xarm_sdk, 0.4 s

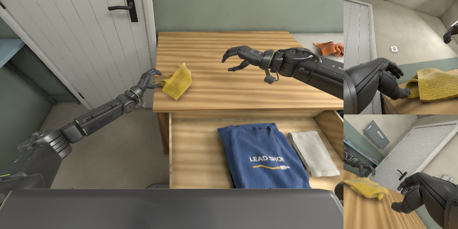R 583 -228 291, 35 50 -79, 45 65 62, 32, tips 12 17 105, 18 61 105, 4 61 105, -10 62 102, -23 63 92. L 618 59 181, 52 -75 -40, -56 6 -83, 35, tips 13 -16 104, 17 -63 105, 3 -64 105, -11 -63 102, -23 -65 92. Base. Head 0 57. Camera 123 -1 636, 54 0 -84, 0 -100 0
right.set_servo_cartesian([583.5, -227.8, 290.9, 142.0, 0.1, 145.0])
right.set_gripper_position(332)
right.move_thumb(12.5, 17.1, 104.8)
right.move_index(17.9, 61.4, 105.0)
right.move_middle(3.6, 61.0, 105.2)
right.move_ring(-10.5, 61.5, 102.2)
right.move_little(-23.4, 63.2, 91.5)
left.set_servo_cartesian([617.8, 58.9, 180.7, -115.9, -22.8, -134.5])
left.set_gripper_position(367)
left.move_thumb(12.8, -15.9, 104.4)
left.move_index(17.5, -63.0, 105.3)
left.move_middle(3.4, -63.6, 105.0)
left.move_ring(-10.7, -63.4, 101.7)
left.move_little(-23.5, -65.4, 91.9)
base.move(0.0, 0.0, 0.0)
head.move(0.0, 57.3)

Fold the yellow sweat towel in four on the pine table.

right.set_servo_cartesian([583.4, -227.8, 291.0, 141.9, 0.1, 145.0])
right.set_gripper_position(333)
right.move_thumb(12.6, 16.8, 104.7)
right.move_index(17.6, 61.9, 105.7)
right.move_middle(3.7, 61.7, 105.2)
right.move_ring(-10.3, 60.9, 102.0)
right.move_little(-23.1, 63.1, 91.3)
left.set_servo_cartesian([633.9, 43.5, 180.4, -116.0, -22.7, -134.4])
left.set_gripper_position(368)
left.move_thumb(12.8, -15.6, 104.4)
left.move_index(17.5, -62.8, 105.3)
left.move_middle(3.2, -63.9, 105.1)
left.move_ring(-10.7, -63.3, 101.7)
left.move_little(-23.4, -65.2, 91.9)
